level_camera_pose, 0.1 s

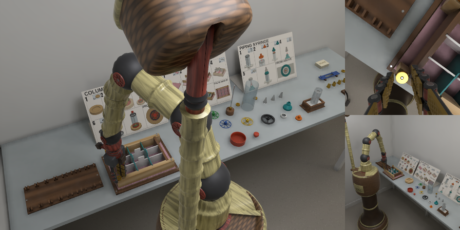R -242 1220 864, 0 100 0, 45 1 89, 35. Base. Camera 1317, 0 69 72, 100 0 0
R439805466500600500545501589035 B500500500

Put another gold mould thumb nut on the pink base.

R440805466500600500545500589035
